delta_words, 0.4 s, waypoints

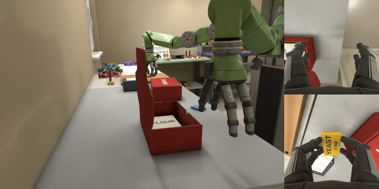R 43 247 1358, -1 100 0, 63 0 -78, 45, tips 18 -31 146, 18 30 146, -18 30 146, -18 -31 146. L 186 191 439, 1 100 -1, 15 -1 -99, 126, tips 18 74 146, 18 -74 146, -18 -73 146, -18 74 146. Base. Camera 346, -1 28 96, 100 4 0

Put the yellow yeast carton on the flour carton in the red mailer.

R right 7 up 21 near 164 ccw 15 close 15t500508498i500488497m500488497r500512497 L near 1 tipaway 0t500500499i500500500m500500500r500499500 B500500500
